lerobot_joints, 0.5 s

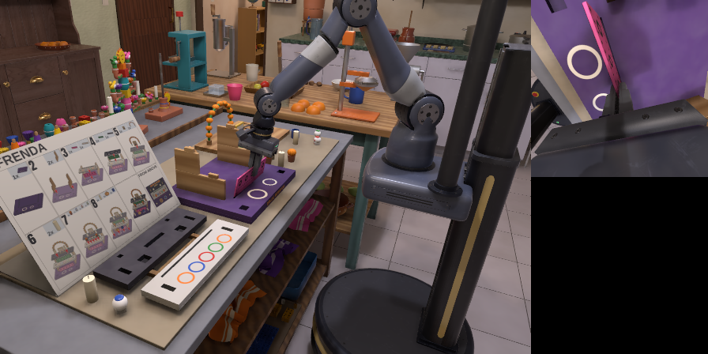R joints -33 46 88 -4 37 -55, 479 263 75, 15 5 -99, 99 3 15, 3. Torso joints 502. Base. Camera -22 1249 595, 38 -82 -44, -90 -44 4
{"j1.pos": -33.2, "j2.pos": 45.8, "j3.pos": 88.4, "j4.pos": -4.2, "j5.pos": 37.1, "j6.pos": -55.4, "grip.pos": 3, "t1.pos": 501.7, "forward.pos": 0.0, "left.pos": 0.0, "turn_left.pos": 0.0}

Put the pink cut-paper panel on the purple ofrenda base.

{"j1.pos": -31.9, "j2.pos": 51.5, "j3.pos": 79.2, "j4.pos": -0.3, "j5.pos": 49.4, "j6.pos": -59.6, "grip.pos": 0, "t1.pos": 501.7, "forward.pos": -0.2, "left.pos": -0.1, "turn_left.pos": 0.0}
